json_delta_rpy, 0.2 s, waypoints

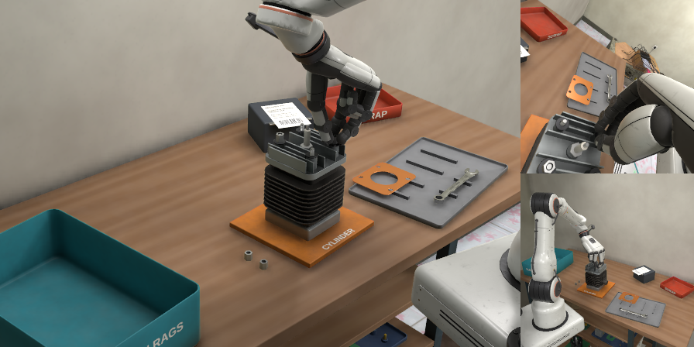R 480 144 204, -1 1 -100, 8 -100 -1, 1, tips 22 55 176, 34 77 178, 9 77 178, -14 59 81, -31 59 73. Base. Camera -661 964 904, 75 -44 -49, -49 -87 2

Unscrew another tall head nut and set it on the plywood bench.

{"arm": {"position": {"x": -1.5, "y": -1.0, "z": 1.4}, "rotation": {"roll": -0.4, "pitch": -0.8, "yaw": 26.7}, "grip": 0.00, "thumb": {"thumb_x": 0.5, "thumb_y": 10.2, "thumb_z": -2.7}, "index": {"index_x": -1.0, "index_y": -3.2, "index_z": -0.9}, "middle": {"middle_x": -0.1, "middle_y": -3.6, "middle_z": -1.8}, "ring": {"ring_x": -0.2, "ring_y": 1.7, "ring_z": -0.7}, "little": {"little_x": 0.8, "little_y": -0.4, "little_z": 0.1}}, "base": {"forward": -0.4, "left": 0.0, "turn_left": 0.0}}
